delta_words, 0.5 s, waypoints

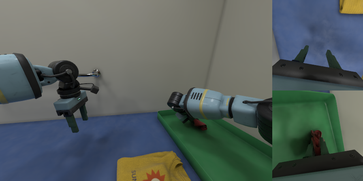R 346 345 483, 70 69 17, 70 -71 3, 16. L -224 246 333, 7 100 3, -3 4 -100, 60. Base. Head -8 18. Camera 376, 0 31 95, 100 0 0

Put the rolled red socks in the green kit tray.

R right 4 up 5 tipleft 1 open 21 L right 0 B500500500
